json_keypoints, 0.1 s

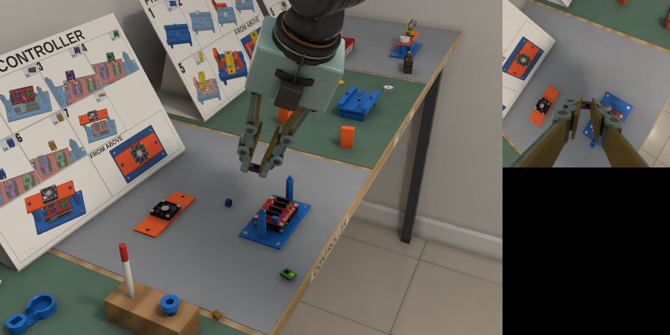R 1022 -329 106, 36 -12 -93, -88 -39 -29, 19. Camera 661 365 587, 40 -74 -54, -88 -47 -1
{"arm": {"points": [979.6, -314.6, 216.9, 1039.7, -321.0, 111.3, 1005.1, -336.3, 100.0]}}

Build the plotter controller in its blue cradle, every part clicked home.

{"arm": {"points": [964.3, -305.5, 211.4, 1006.3, -314.0, 98.9, 987.3, -317.7, 93.9]}}
